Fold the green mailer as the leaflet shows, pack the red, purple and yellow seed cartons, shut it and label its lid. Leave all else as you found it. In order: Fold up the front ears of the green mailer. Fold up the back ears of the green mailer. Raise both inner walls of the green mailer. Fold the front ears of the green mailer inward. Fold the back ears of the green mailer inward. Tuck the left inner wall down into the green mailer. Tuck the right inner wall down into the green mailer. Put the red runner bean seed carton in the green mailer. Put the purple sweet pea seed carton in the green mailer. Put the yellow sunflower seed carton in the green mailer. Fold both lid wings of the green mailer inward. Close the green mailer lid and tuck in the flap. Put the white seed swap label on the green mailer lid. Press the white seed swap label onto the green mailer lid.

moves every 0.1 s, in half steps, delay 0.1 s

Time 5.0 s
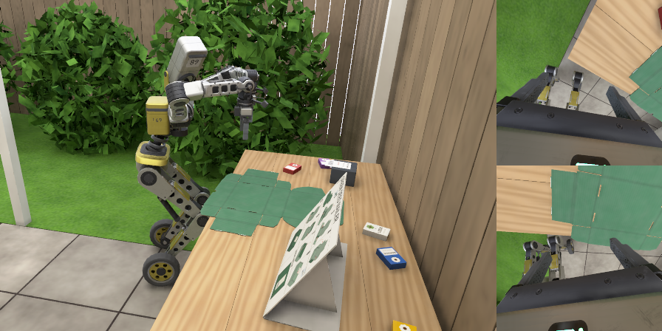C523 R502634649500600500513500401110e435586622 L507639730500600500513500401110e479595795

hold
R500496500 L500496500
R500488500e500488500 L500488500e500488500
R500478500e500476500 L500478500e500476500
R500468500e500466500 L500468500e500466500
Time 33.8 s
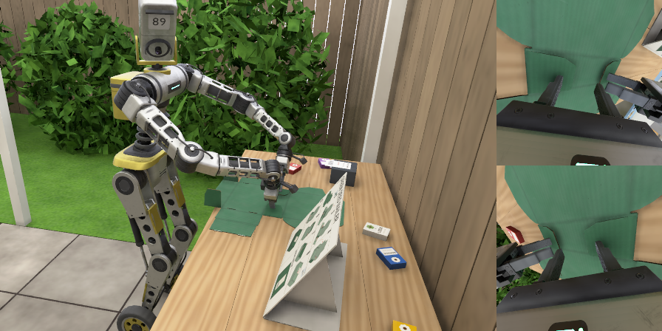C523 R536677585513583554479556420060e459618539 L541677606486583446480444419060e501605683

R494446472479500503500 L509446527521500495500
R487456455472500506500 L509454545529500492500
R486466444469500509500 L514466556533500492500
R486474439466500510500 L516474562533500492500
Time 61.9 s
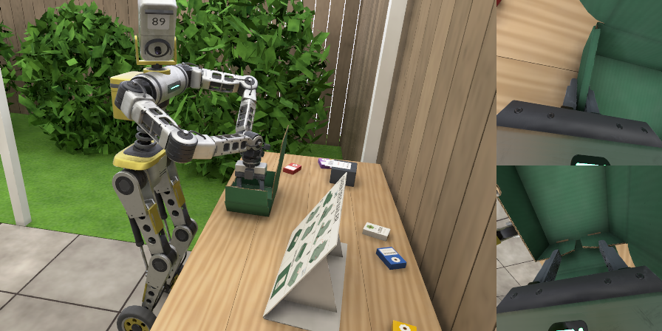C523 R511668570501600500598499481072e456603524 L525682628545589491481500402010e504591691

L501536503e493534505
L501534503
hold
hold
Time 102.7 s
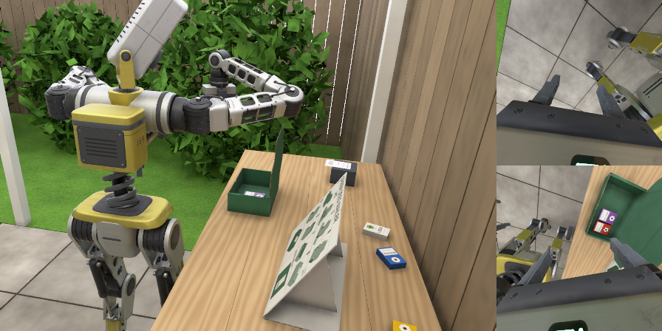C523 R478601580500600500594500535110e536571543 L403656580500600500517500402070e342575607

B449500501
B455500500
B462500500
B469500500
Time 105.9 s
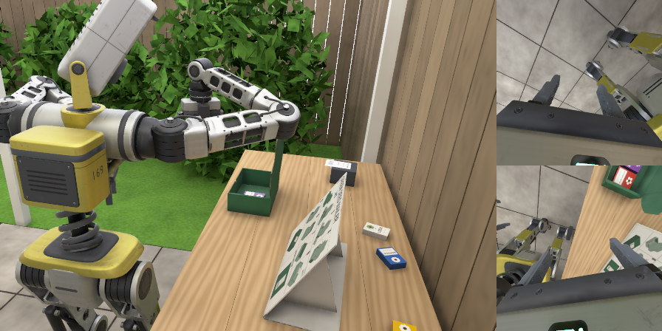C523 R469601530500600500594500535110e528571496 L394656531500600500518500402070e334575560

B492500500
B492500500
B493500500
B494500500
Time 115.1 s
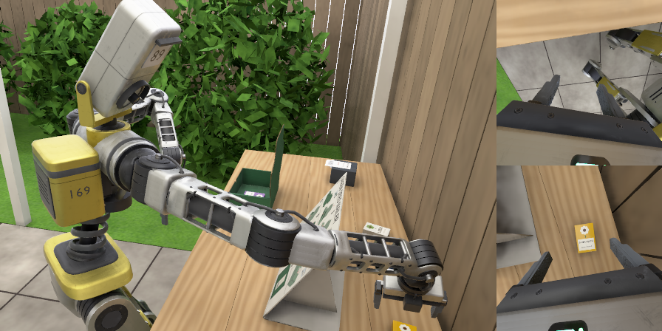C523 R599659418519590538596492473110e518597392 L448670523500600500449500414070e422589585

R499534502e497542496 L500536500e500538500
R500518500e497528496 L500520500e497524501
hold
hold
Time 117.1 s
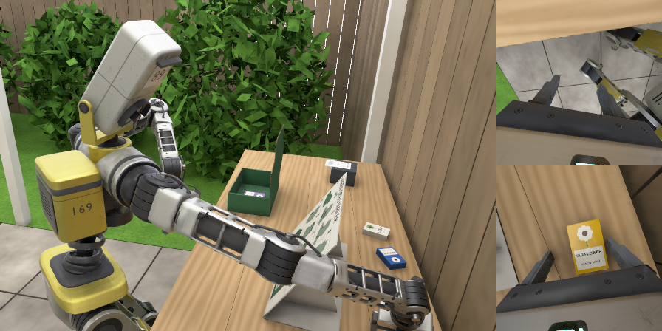C523 R603684423518590539594495467071e524613403 L448676523500600500449500414070e421595585

R500500500500500500460
R500500500500500500460
R500500500500500500490
R500500500500500500490
R500500500500500500490
R500498500
R500488500
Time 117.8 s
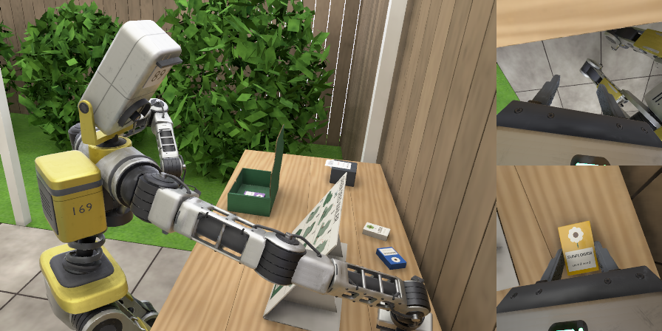C523 R603684423518590539594495467055e524613403 L448676523500600500449500414070e421595585

R498474499
R497454496
R496438491
R496440491
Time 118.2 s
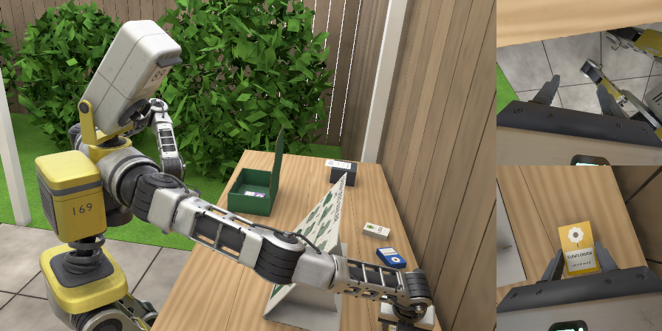C523 R602674422519590538594495467055e522608398 L448676523500600500449500414070e421595585

R496454491
R497474496
hold
hold
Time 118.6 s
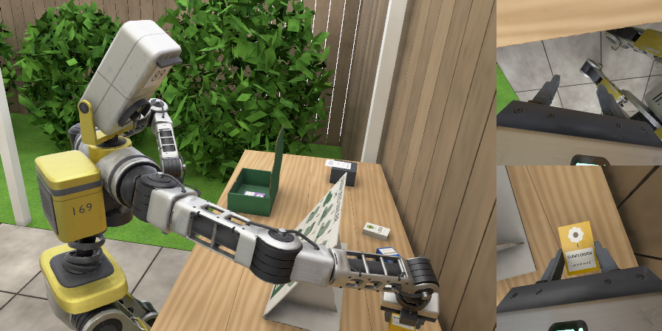C523 R602668421518590539594495467055e521606395 L448676523500600500449500414070e421595585

hold
R500496500e501492503 L500496500e500496500
R500484500e501480503 L500484500e501482498
R500468500e502466501 L500468500e500468500
R500456500e500458500 L500456500e498458499
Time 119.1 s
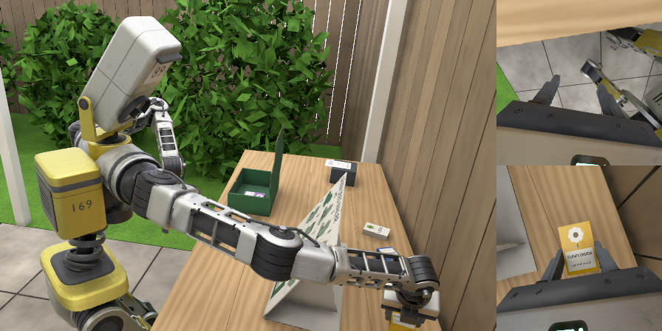C523 R602665421518590539594495467055e521601396 L448673523500600500449500414070e421591585

R501446498e499452497 L500446500e500450500
R500446500e499452497 L500448500e497450501
R500460500e500462500 L500460500e497462501
R500470500e500468500 L500468500e500468500
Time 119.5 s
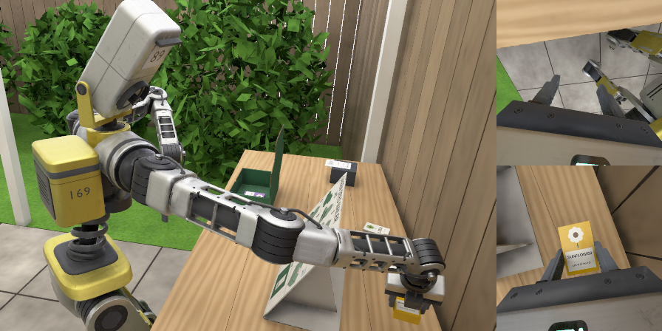C523 R602654421518590539594495467055e521592395 L448662523500600500449500414070e421581585

R500470500e500470500 L500470500e503468499
R500466500e500466500 L500470500e503468499
R498476499e501466503 L500476500e503470499
R500490500
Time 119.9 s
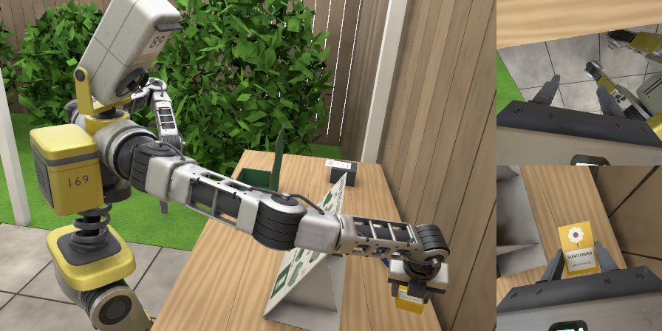C523 R602647421518590539594495467055e521584395 L448655523500600500449500414070e421574585

L500498500
hold
hold
hold
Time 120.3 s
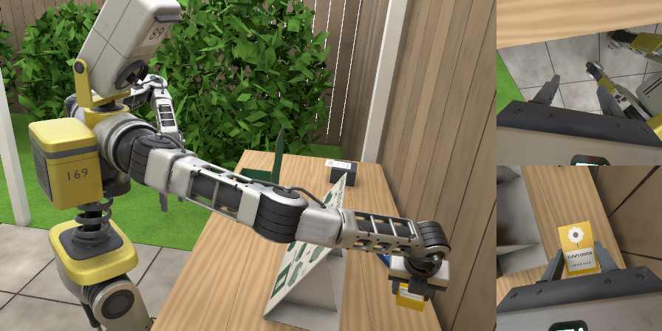C523 R602647421518590539594495467055e521584396 L448655523500600500449500414070e421574585

R500462500500496500500
R497422501499490502500
R491396504498486504500
R483388512499484502500
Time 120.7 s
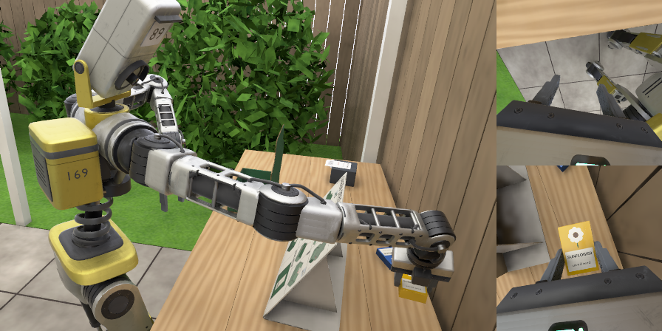C523 R601636421516591539596496471055e521580395 L448655523500600500449500414070e421574585

R463392528499484502500
R443406545499482502500
R428424558499480502500
R419436567498480504500
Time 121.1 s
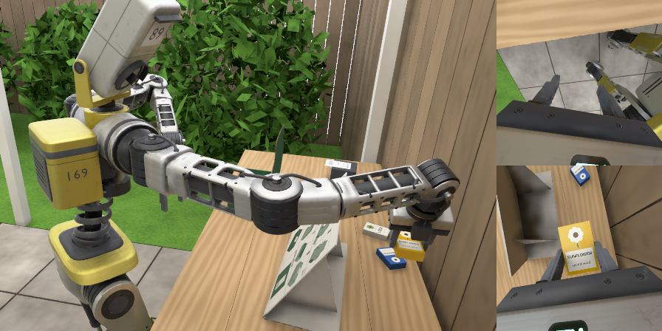C523 R592614429510591540599496484055e517576389 L448655523500600500449500414070e421574585

R415442571500480504500
R414444573501480503500
R412444572503480504500
R412446572503478504500
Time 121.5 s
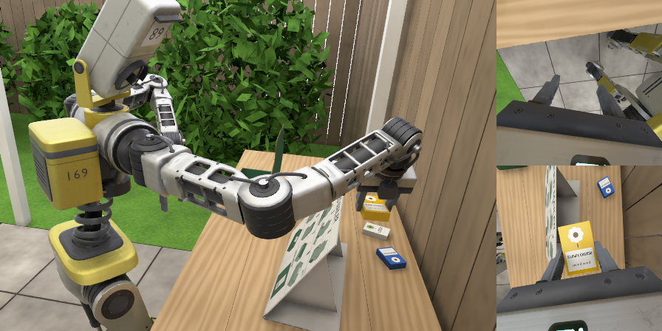C523 R573601444503592540600497499055e514575386 L448655523500600500449500414070e421574585

R411450574503480504500e505486507 Le498500499
R410458575503482504500e506484510
R408480579503484504500
R406508578503484504500
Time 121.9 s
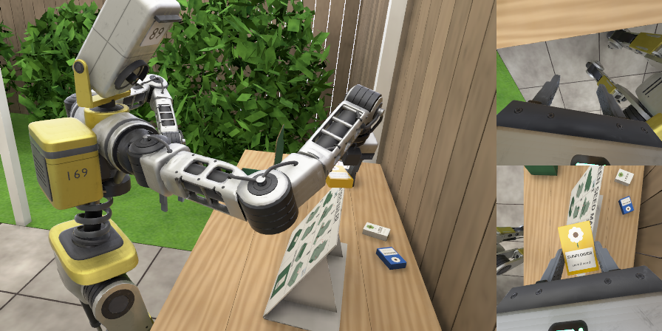C523 R554591460496591541599499512055e515572387 L448655523500600500449500414070e421574585

R410534575503488504500
R414552573
R416560572501496503500
R416562572
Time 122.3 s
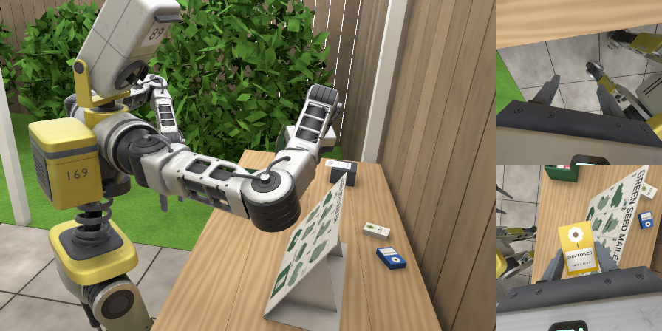C523 R535599476493591541598499519055e517573390 L448655523500600500449500414070e421574585

R416564572e520500531
R417564570502500501500e525496540
R417562570
R419566567
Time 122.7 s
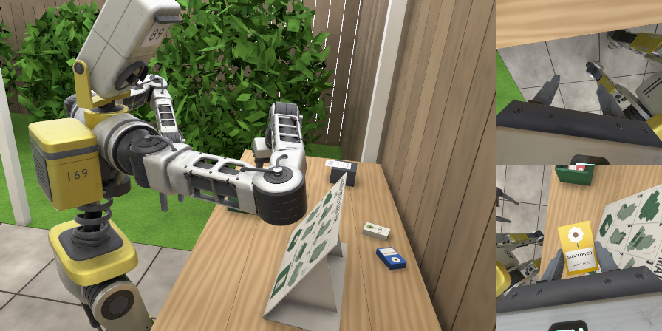C523 R517612491492591541598499520055e523573399 L448654523500600500449500414070e421574585

R430570559
R443570545
R465562529 L500500500
R482550513
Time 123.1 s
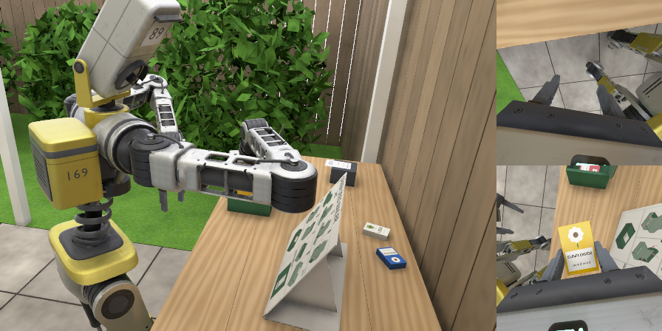C523 R504627502492591541598500520055e528577411 L448655523500600500449500414070e421574585

R494528504
R497510501
R500502500
hold
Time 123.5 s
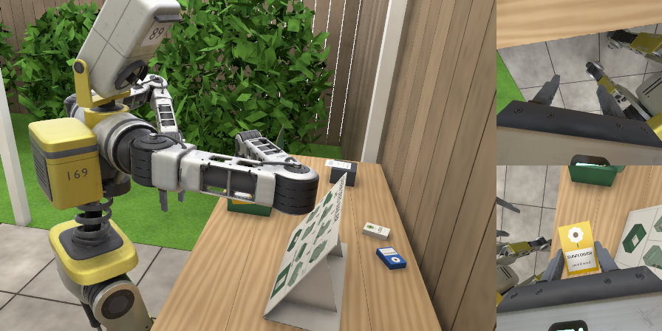C523 R502632503492591542598500520055e528579412 L448655523500600500449500414070e421574585

B499500500
B490500500
B475500500
B463500500
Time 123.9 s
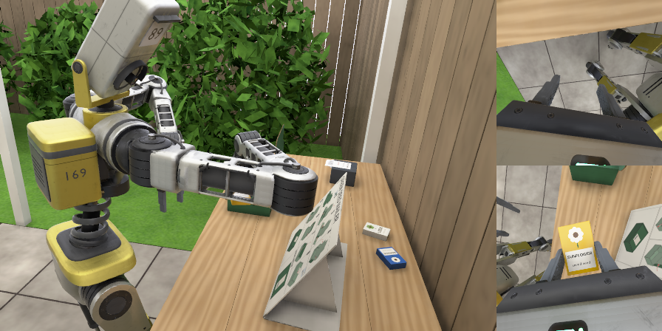C523 R499633500491591541598500520055e524579408 L445655520500600500449500414070e418574582

B460500500
B467500500
B482500501
B497500504
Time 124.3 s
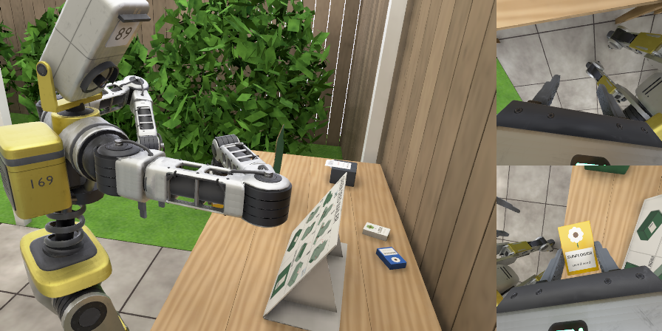C523 R487632491492591542598499520055e514579400 L433654510500600500449500414070e407574573

B504500513
B505500525
B505500537
R497498501 B506500548
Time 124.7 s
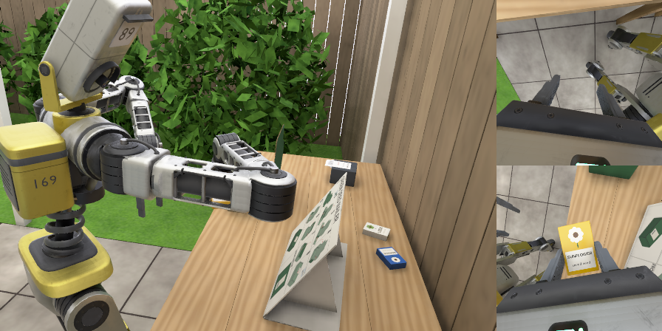C523 R487632499489591541596500527055e519579409 L431655514500600500455500410070e400574574

L499500502 B507500557
B507501564
R499500502 B508501569
B509501573
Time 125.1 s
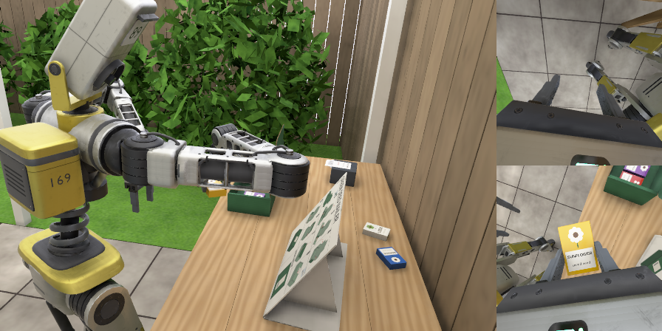C523 R479632517481591538589500545055e528579436 L421655522500600500473500404070e380574575

B509501576
B509501576
B509500574
B509500570
